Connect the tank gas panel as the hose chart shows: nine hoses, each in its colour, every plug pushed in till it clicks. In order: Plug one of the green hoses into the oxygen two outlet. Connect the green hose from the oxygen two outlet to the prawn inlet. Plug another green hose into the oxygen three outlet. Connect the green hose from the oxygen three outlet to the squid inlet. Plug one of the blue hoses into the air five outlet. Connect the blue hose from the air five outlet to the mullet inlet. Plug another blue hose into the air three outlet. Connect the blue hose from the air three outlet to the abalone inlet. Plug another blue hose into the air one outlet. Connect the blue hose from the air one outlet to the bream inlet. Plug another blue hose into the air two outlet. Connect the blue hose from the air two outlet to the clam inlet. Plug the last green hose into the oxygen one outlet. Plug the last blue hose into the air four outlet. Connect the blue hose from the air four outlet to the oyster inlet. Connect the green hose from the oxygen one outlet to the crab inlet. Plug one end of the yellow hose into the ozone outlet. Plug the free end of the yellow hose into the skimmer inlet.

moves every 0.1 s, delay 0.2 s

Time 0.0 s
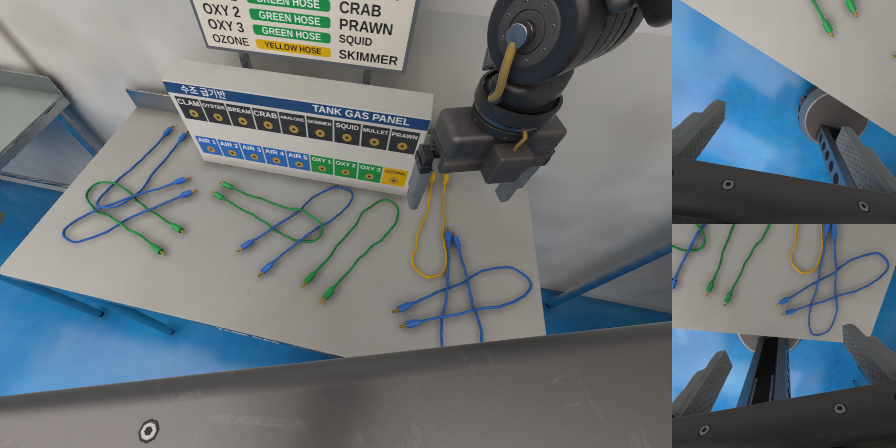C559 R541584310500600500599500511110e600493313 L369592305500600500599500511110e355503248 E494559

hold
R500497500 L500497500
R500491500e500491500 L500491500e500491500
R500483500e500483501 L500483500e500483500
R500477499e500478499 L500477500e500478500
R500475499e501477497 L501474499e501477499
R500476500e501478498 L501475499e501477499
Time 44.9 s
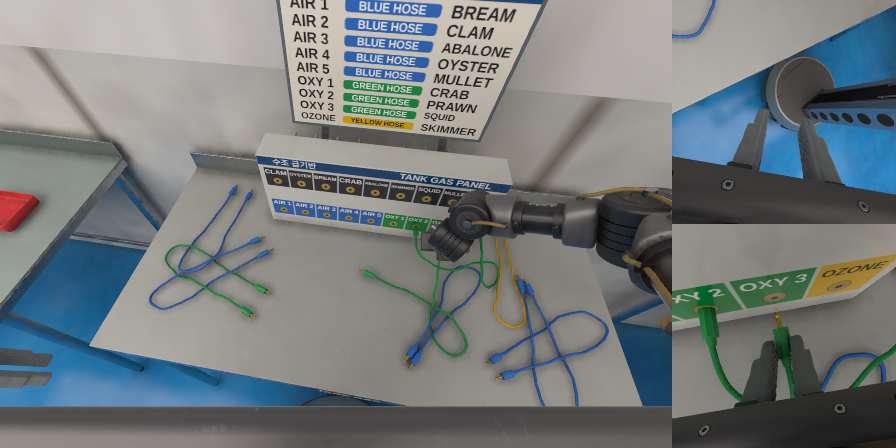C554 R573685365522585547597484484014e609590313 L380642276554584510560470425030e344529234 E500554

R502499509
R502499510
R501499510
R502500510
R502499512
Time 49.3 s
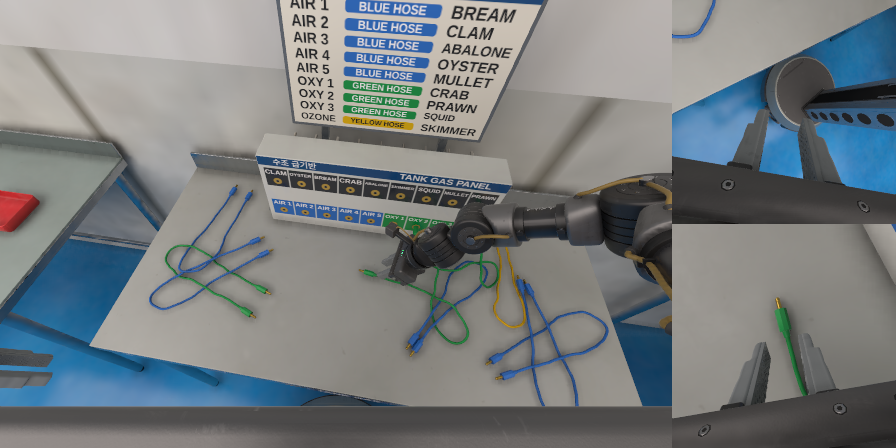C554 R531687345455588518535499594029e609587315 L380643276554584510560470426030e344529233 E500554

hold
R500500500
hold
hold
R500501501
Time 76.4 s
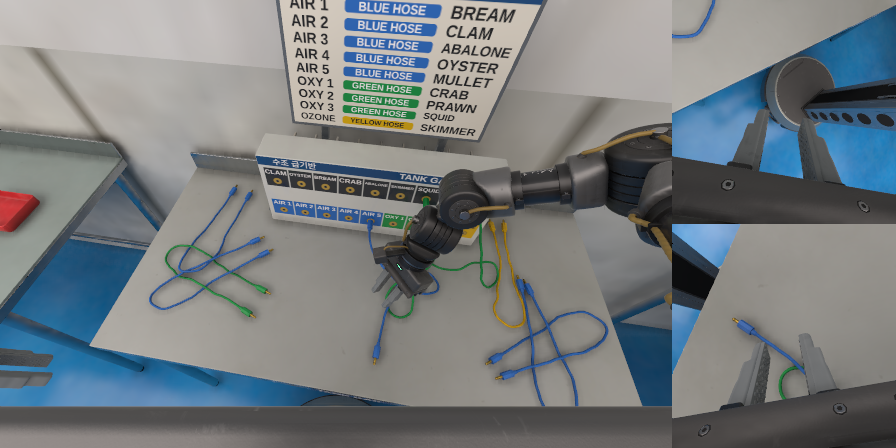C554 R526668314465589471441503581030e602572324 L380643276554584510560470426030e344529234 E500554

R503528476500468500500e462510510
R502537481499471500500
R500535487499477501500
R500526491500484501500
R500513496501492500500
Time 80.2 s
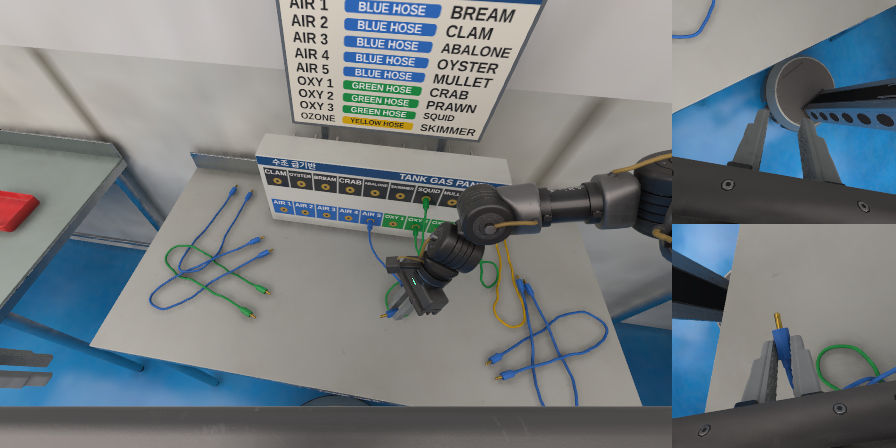C554 R535665312460590483485512598014e620575313 L380643276554584510560470425030e344529234 E500554

R527481527500535499500e527484481
R527481528500535500500e522486482
R528482527500535500500e521488482
R529482527500535499500e515487487
R528483527500535499500
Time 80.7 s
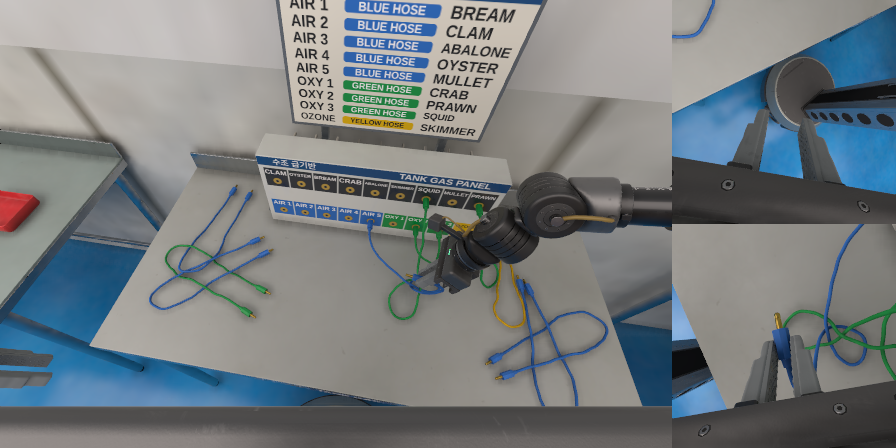C554 R550654327459590512550512586014e635567302 L380643276554584510560470426030e344529234 E500554

R527484529501536499500
R527487529501536499500
R524492531501535498500
R522497534502535498500e485494517
R517505536503534497500e476498525
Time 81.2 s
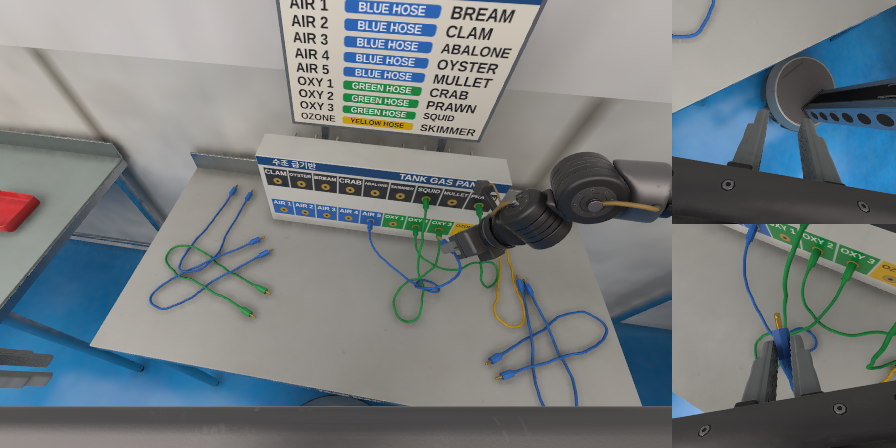C554 R565646343476591535593510536014e637563301 L380643276554584510560470425030e344529234 E500554

R512512537503531496500e468503530
R506515531502520496500
R502514524501510497500
R500508512500504499500
R500502503
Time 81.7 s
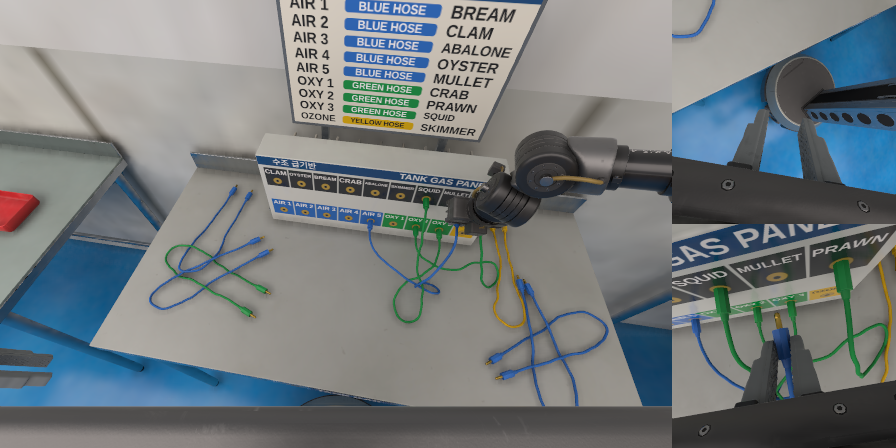C554 R572650361502589545599505486014e624564312 L380643276554584510560470426030e344529233 E500554

hold
hold
hold
hold
R500501500
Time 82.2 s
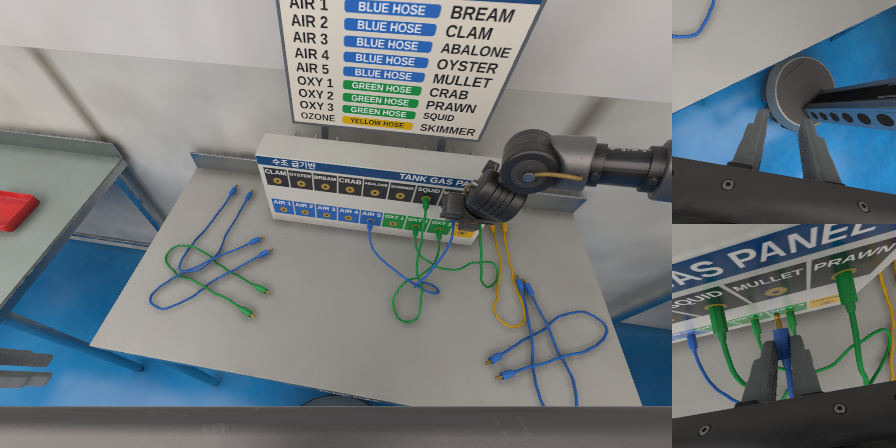C554 R572652363503589545599504484014e623565313 L380642276554584510560470425030e344529234 E500554

hold
hold
hold
hold
hold
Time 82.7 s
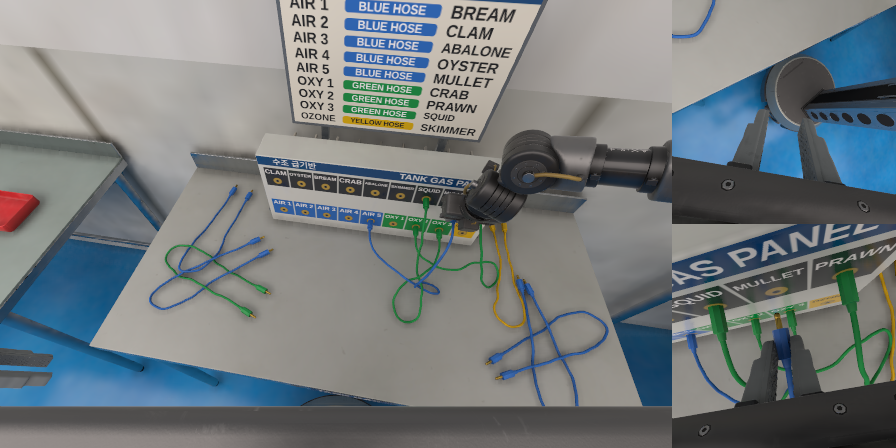C554 R572652363503589545599504484014e623565313 L380642276554584510560470426030e344529234 E500554

hold
R500500500
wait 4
R502502502
R503504504501500500500
R503504505
R503502506
R502500507
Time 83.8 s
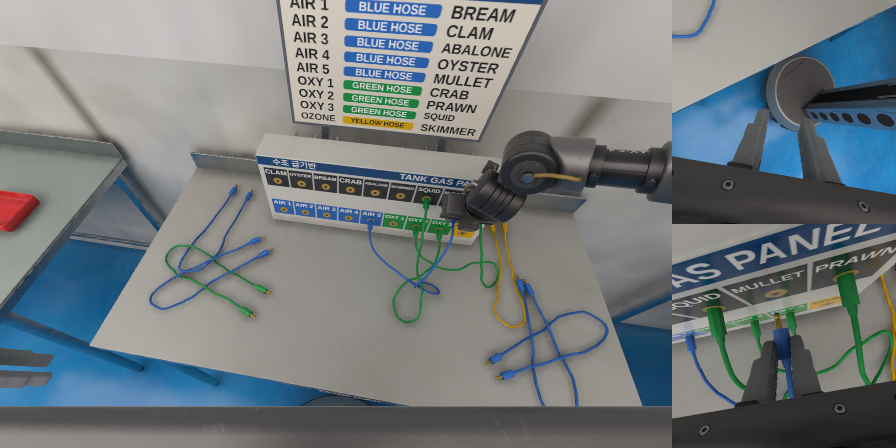C554 R572653364503589545599505484014e623566312 L380642276554584510560470425030e344529234 E500554

R501500507
R502500509
R502499509
R502499509
R502500510
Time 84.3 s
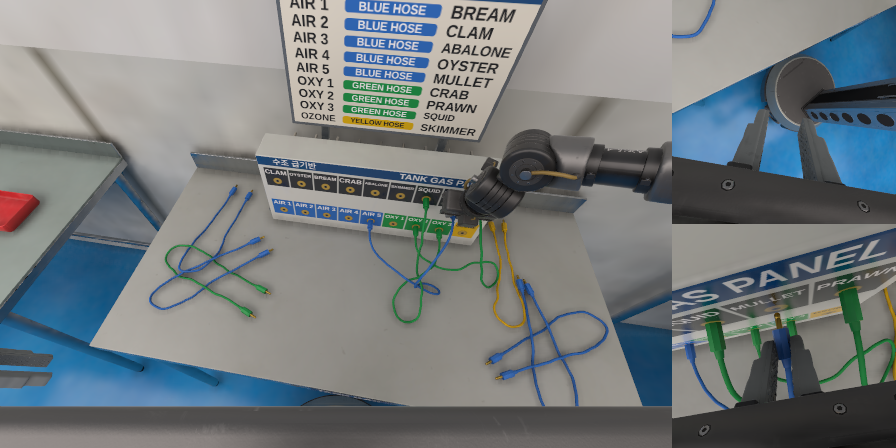C554 R573654368503589545599505484014e623566313 L380643276554584510560470426030e344529234 E500554

R502500512
R502500514
R502500514
R502499515
R502499515
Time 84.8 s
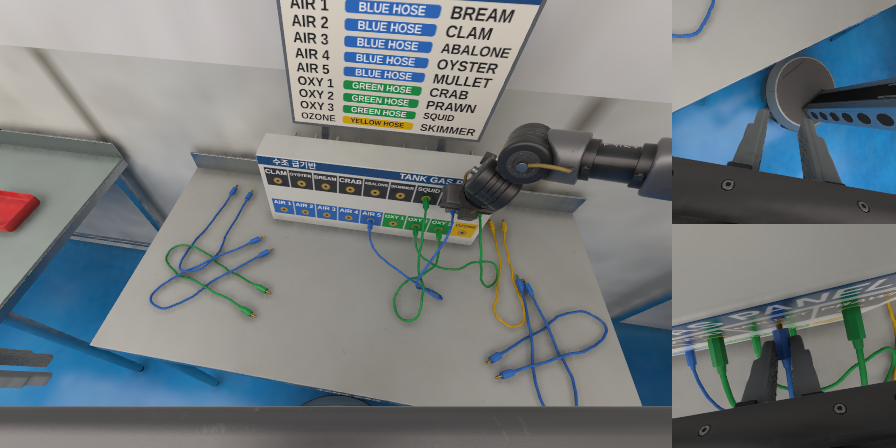C554 R574654372503590544599504485014e621566315 L380642276554584510560471425030e344529235 E500554

hold
hold
L500500502
R501500510
R500500505
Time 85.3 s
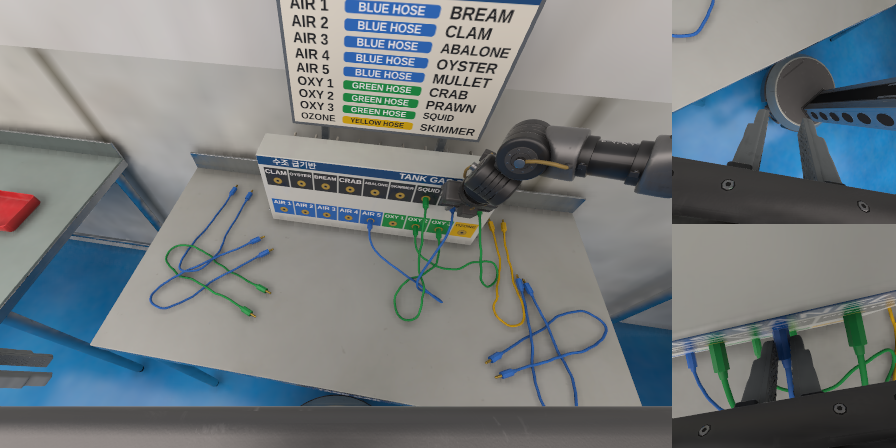C554 R574653374503590543599504484014e621566315 L380642276554584510560471425030e344529235 E500554

R499500500e502497499
R500500498 L501500503
R499500498501500500500
hold
R499499499
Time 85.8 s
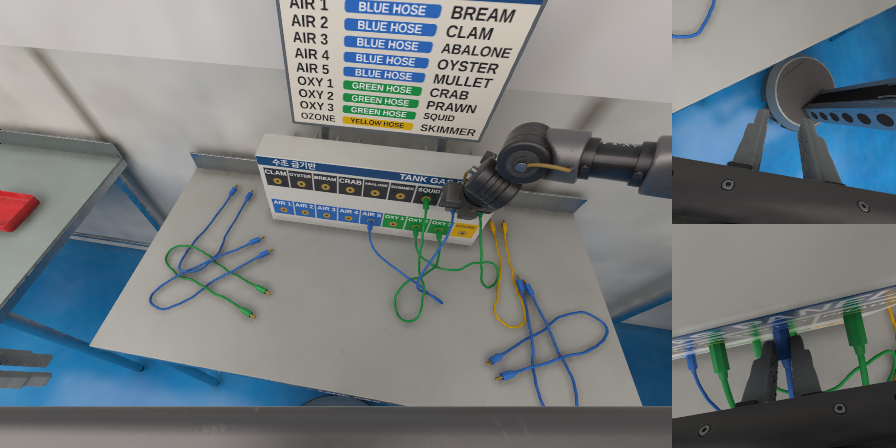C554 R574654372503589545599505484014e622565313 L380642276554584510560470426030e343529233 E500554

R500499499500500500500
hold
hold
hold
R500499499 L500500499
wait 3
